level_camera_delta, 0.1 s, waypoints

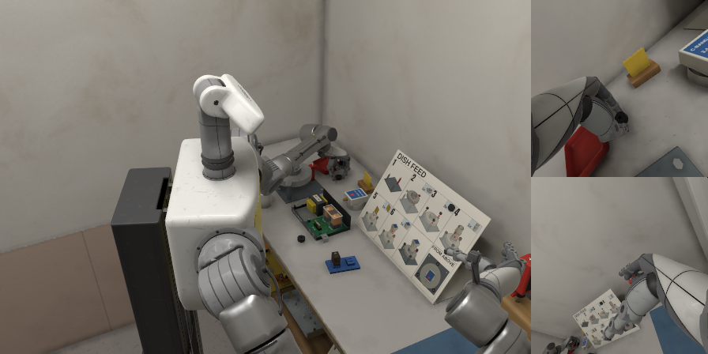R 410 730 805, -10 24 97, 99 12 7, 104, tips 9 -10 133, 25 112 135, 7 113 135, -11 113 131. L 245 1150 1718, 0 100 0, -96 0 -29, 9, tips 16 -33 134, 16 -69 135, 7 -47 76, -11 -44 67. Base. Camera 1165, -2 55 83, 100 4 0

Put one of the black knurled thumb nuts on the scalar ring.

R500500500500500500500 L499500500500500500491t501483495i503516495m500500497r500500497 B501499500
